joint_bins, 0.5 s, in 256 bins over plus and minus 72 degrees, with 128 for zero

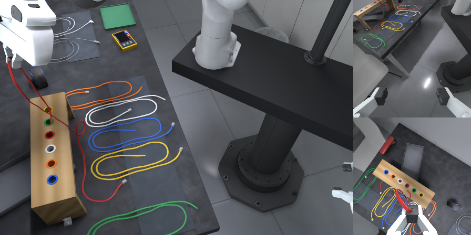R joints -37 10 22 107 -1 37 -7, 721 -538 1136, 45 -7 -89, -14 -99 0, 0. L joints 15 0 -7 147 77 55 27, 479 186 934, 4 -81 -59, -98 9 -19, 80. Camera 959 20 1579, -52 -32 -79, -53 85 1

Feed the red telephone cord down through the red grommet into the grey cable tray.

129 131 127 127 126 126 129 0 128 128 128 128 128 128 128 255
